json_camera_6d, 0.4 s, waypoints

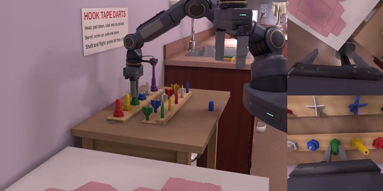R -39 -8 1456, 1 97 25, -29 25 -92, 21. L 208 -88 819, 1 97 26, -18 -25 95, 110. Camera 1266, 0 -97 -26
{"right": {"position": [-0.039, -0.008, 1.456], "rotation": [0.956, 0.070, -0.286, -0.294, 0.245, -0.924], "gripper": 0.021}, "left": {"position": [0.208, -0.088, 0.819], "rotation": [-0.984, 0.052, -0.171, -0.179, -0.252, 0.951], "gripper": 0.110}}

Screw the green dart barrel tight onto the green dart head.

{"right": {"position": [-0.039, -0.007, 1.457], "rotation": [0.932, 0.086, -0.351, -0.361, 0.240, -0.901], "gripper": 0.036}, "left": {"position": [0.208, -0.088, 0.819], "rotation": [-0.984, 0.052, -0.171, -0.179, -0.252, 0.951], "gripper": 0.110}}
